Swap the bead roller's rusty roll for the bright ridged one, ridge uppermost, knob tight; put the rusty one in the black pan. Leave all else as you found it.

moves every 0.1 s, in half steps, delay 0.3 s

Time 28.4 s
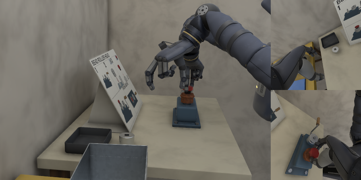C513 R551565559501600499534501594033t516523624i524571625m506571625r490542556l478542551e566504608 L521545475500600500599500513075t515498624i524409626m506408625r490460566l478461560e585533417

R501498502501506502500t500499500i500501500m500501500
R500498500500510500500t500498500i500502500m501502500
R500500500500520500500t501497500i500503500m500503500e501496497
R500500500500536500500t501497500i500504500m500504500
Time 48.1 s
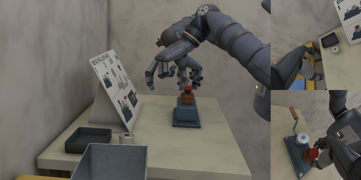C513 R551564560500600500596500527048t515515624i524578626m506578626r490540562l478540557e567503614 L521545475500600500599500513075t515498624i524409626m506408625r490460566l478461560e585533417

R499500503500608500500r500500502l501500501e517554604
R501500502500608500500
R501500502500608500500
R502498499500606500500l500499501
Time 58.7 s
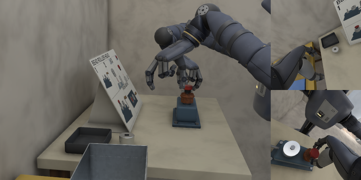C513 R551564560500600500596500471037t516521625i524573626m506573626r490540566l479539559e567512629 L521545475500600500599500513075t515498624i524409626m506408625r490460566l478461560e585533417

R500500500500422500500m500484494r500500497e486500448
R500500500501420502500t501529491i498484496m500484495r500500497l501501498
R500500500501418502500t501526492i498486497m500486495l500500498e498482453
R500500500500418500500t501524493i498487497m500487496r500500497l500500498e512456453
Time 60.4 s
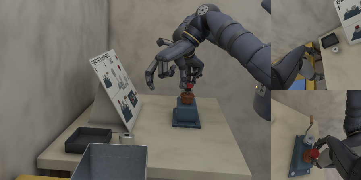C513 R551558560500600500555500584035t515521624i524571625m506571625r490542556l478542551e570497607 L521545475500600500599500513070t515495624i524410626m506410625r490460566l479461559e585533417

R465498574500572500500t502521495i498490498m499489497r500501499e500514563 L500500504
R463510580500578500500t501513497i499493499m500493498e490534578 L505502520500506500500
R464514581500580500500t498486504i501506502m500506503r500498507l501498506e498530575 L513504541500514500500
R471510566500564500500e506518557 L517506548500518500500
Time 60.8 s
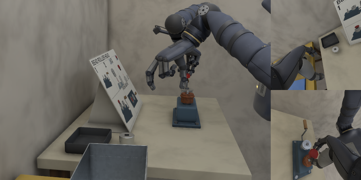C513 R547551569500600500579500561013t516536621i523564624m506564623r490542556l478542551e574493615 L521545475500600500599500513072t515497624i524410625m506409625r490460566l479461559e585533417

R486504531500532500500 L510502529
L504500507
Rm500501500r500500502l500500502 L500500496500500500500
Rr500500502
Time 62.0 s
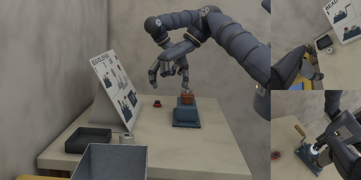C513 R540554584500600500599500515029t515524624i524568625m506569626r490540566l478540559e574497626 L524545483500600500600500503072t515497624i524410625m506409625r490460566l479461559e582533419

Rt500489502i498514502m499488491
Rt500476501i495526501m499476472
Rt500469498i495531498m500478459
Rt500473497i494524496m501487461
Ri495513497m501499478
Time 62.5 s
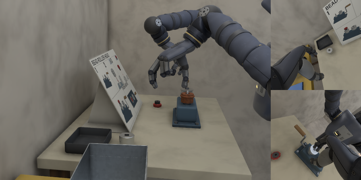C513 R540554584500600500599500515039t515514626i522582628m505556615r490540566l478540559e574497626 L524545483500600500600500503072t515497624i524410625m506409625r490460566l479461559e582533419

Rm500500490
Rm500500496
Rt501505501i500498500
R495504512495508499500t501514501i500492501
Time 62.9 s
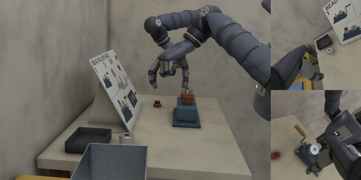C513 R540554584500600500599500515072t515488623i515605624m506544576r490540566l478540559e574497626 L524545483500600500600500503072t515497624i524410625m506409625r490460566l479461559e582533419

R488510528487518498500t500516501i500488501
R477520548478532499500t500513500i500490500
R472526563469542499500t500512500
R468530572466546501500t500507500i500493499e526556596
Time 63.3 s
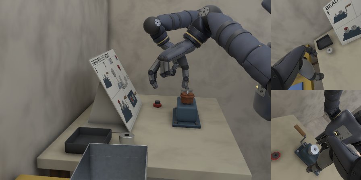C513 R539555587500600496600500509055t516500624i515595627m506544574r490540566l478540559e575499630 L524545482500600500600500503072t515497624i524410625m506409625r490460566l479461559e582533419

R469530574466548506500t500508500i500496500e535562598
R469530574466550509500t500501500i499500500e543568596
R471532573466550513500i500499500e554566591
R477544563465546516500t501513499i501485499m500500498r500500498l501500499e560578585
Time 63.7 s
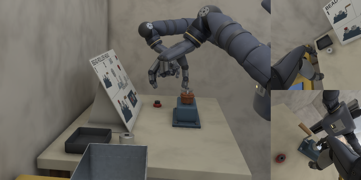C513 R532561600493596473597500475039t515511624i515586626m506544574r490540566l478540559e580510649 L523545483500600500600500503072t515497624i524410625m506409625r490460566l479461559e582533419

R484560547466540520500t499500500i500497500m501500500r500499500l500499500e565586578
R493578527465534523500t500498500i500499500m500500501r500500501e568594569
R501588513465526528500m500500501r500500501e571600558
R505582504470520524500t500497500e561586541 Le500500500
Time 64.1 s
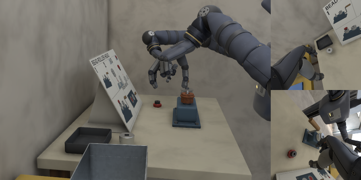C513 R526572614467583454581500441030t515517624i515579626m506544574r490540565l479539559e593527667 L524545483500600500600500503072t515497624i524410625m506409625r490460566l479461559e582533419

R504564502476514519500e546560524
R502538499486508511500e528536512
R502516499494504506500
hold
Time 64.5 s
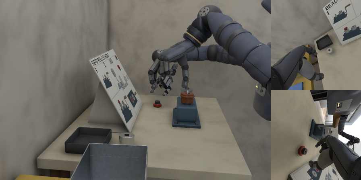C513 R526586615449567446573500431036t515511624i515582626m506544574r490540566l478539559e605544676 L524545483500600500600500503072t515497624i524410625m506409625r490460566l479461559e582533419

hold
hold
hold
R499514498t500502500i500499500
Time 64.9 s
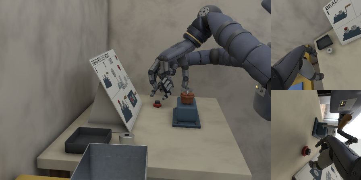C513 R526588614446564445571500430036t515511624i515582626m506544574r490540566l478539559e607546676 L524545483500600500600500503072t515497624i524410625m506409625r490460566l479461559e582532419

R500526496t500507500i500494500m500500499r500500499l501501499e495526496
R501534497t500502500i500498500m500500499r499500500l501500500e498530497
R500534500t500506500i500495500r500500499e498526497
R500528500t500498500i500502500m500500501r500500501l500500501e498520497
R500524500m500500501
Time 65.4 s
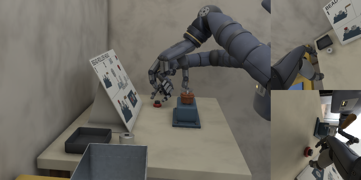C513 R526593614446564445572500430030t515516624i515578626m506544574r490540566l479539559e607550676 L524545483500600500600500503072t515497624i524410625m506409625r490460566l479461559e582532419

R500514500
Rt500498500
hold
hold
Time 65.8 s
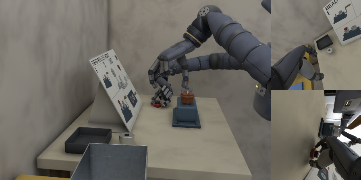C513 R526598614446564445571500430033t515514624i515580626m506544575r490540567l479539560e607553675 L524545483500600500600500503072t515497624i524410625m506409625r490460566l479461559e582532419

Rt500505500i500495500
hold
Rt500505500i500495500
Rt500504500i500494500
Rt500504500i500494500
Rt500504500
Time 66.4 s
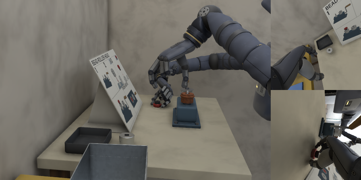C513 R526598614446564445571500430027t515518624i515576626m506544574r490540567l479539560e607553675 L524545483500600500600500503072t515497624i524410625m506409625r490460566l479461559e582532419

Rt500506499i500493498m500500499r500500499
Rt501518496i502481495m500500497r500500497l500500498
R500490500501502497500t502528492i504472491l501500497
R500472500502506496500t502526493i504475493m500500497r500500497
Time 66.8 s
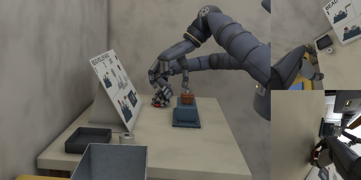C513 R526598614446564445571500430024t515519625i515573626m506544574r490540567l479539560e607553675 L524545483500600500600500503072t515497624i524410625m506409625r490460566l479461559e582532419

R501464497510518489500m500500497r500500497l501501497
R500474496521534476500t502523494i502477493m500500497r500500497
R499484494525546467500t502521495i501479494m500500497r500500497l500500498
R497488495524552462500t502519496i501481495m500500497r500500497l500500498
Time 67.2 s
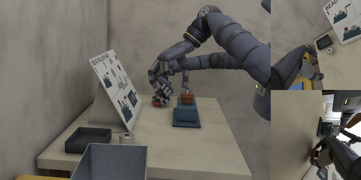C513 R526593614446568451567500426021t515521624i517571625m506544571r490540563l479539557e608551676 L523545483500600500600500503072t515497624i524410625m506409625r490460566l479461559e582532419

R497488495519554458500t502517496i502483496m500500497l500500498e486466496
R495488496516554456500t501515497i502484497m500500497r500501497l500501498e476466491
R494488497513552455500t501514497i502486497m500500497l500501498e470474488
R494490497508552454500t501513497l500501498e472476484
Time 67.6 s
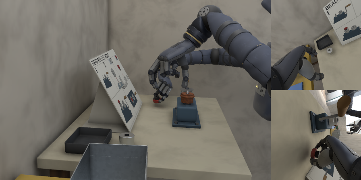C513 R526591614456588482536499407022t515521624i515571625m506544567r490540559l479540554e606545676 L524545483500600500600500503072t515497624i524410625m506409625r490460566l479461559e582532419

R492490498503554454500t500512498i501487497m500501498r500501499
R493490500499554454500t500511498i501488497l500501499
R492494502494552455500t500513498i501487497r499501499
R493496504489554458500t501514497r499501499
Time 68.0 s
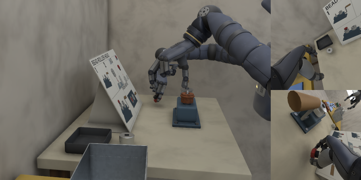C513 R525590614485599500497499400022t515520624i515571626m506544564r490541557l478541552e600539673 L524545483500600500600500503072t515497624i524410625m506409625r490460566l479461559e582532419

R494498506487556461500t501516497i502486497
R495500508483556464500r500501499e504496502
R497502506480556466500i502485497
R495502508477558469500
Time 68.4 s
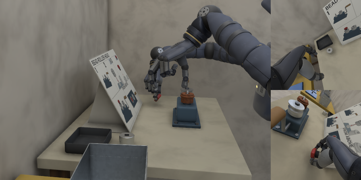C513 R525589615515599492458499409023t515520624i515571625m506545563r490542556l478542551e598539672 L523545483500600500600500503072t515497624i524410625m506409625r490460566l479461559e582532419

R498504508474558471500
R501504509470558473500
R501504509468558477500t501514497i502487497
R502504508467556483500e552508525
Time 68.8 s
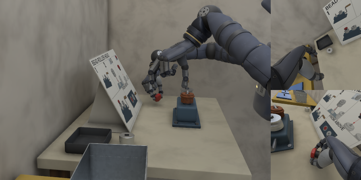C513 R525589615529589465424500435023t515520624i515571626m506545563r490543556l478542551e602540674 L523545483500600500600500503072t515497624i524410625m506409625r490460566l479461559e582532419

R504504507464556486500t501513498i502488497
R504504507464554491500
R504508507469546495500
R503514505477532497500t502516497i502485497
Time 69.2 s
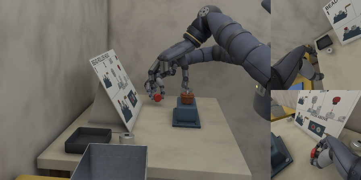C513 R525589616516570430402500478023t515520624i515571625m506545563r490543556l478542551e613542679 L524545483500600500600500503072t515497624i524410625m506409625r490460566l479461559e582532419

R503522501487518498500t502518496i502484496
R500528500495508499500i502483496
R500524500
R500512500t502517496
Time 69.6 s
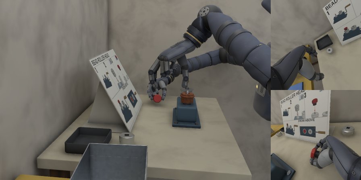C513 R525592616501559420400500498023t515520624i516571625m506545563r490543556l478542551e621545681 L524545483500600500600500503072t515497624i524410625m506409625r490460566l479461559e582532419

Ri502484496
R502500499
Rt501516497
hold
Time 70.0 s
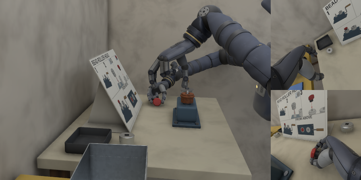C513 R524595616501559419400500499023t515520624i516571625m506545563r490543556l478542551e621546681 L524545483500600500600500503072t515497624i524410625m506409625r490460566l479461559e582532419

Rt501513498i501488498
Rt500504499i500496499
Rt500499500i500501500
Rt500498500i500502500
Rt500497500i500503500
Rt500496500i500504500
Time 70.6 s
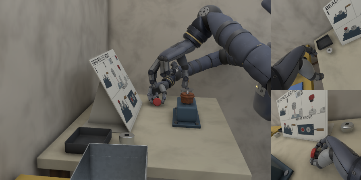C513 R525595616501559419400500499025t515519624i516573625m506545563r490543556l478542551e621546681 L524545483500600500600500503072t515497624i524410625m506409625r490460566l479461559e582532419

Rt500494500i500506500m500499505r500500503l501498502
Rt500496500m500498507r500499504l500499503
Rt500498500m500499509r500498507l501498506
Rm500500506r500499504l500499504
R500500500503500501500i499501500m500501504r500500504
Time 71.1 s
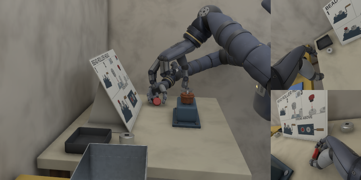C513 R525595616501559419400500499033t515513624i516579626m506544567r490542558l478540553e621546681 L524545483500600500600500503072t515497624i524410625m506409625r490460566l479461559e582532419

R501498497514500501500r500500502l500500502
R500496496526500501500r500500502
R499494494539500500500m500500501r500500502e485452497 Le502500499
R500494493549500501500r500500502l501500502
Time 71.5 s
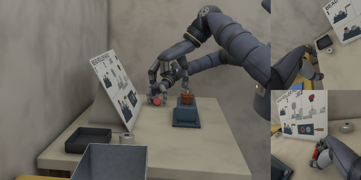C513 R525595616501560420400500499034t515513624i515580626m506544573r490541563l478539557e621545681 L524545483500600500600500503072t515497624i524410625m506409625r490460566l479461559e582532419

R502492492555500502500
R501494490559500502500r500499501
R498496492562500503500
R497496490562500503500
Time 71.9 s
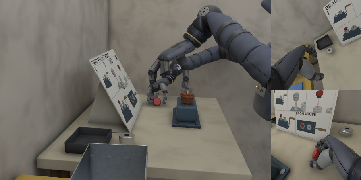C513 R525595616501582442400500499034t515513624i515580625m506544574r490541565l479539559e617535680 L524546483500600500600500503072t515497624i524410625m506409625r490460566l479461559e582532419

R498498489559500502500
R498496489555500502500e437460460
R499498491545500501500e445462463
R500498496533500501500e462472471
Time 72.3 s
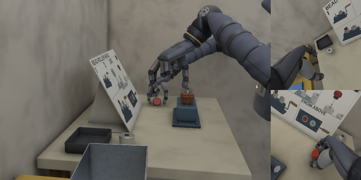C513 R525595615501599483400500499034t515513624i515580625m506544574r490540566l479539560e606526675 L524545483500600500600500503072t515497624i524410625m506409625r490460566l479461559e582532419

R501502497519500500500
hold
hold
hold
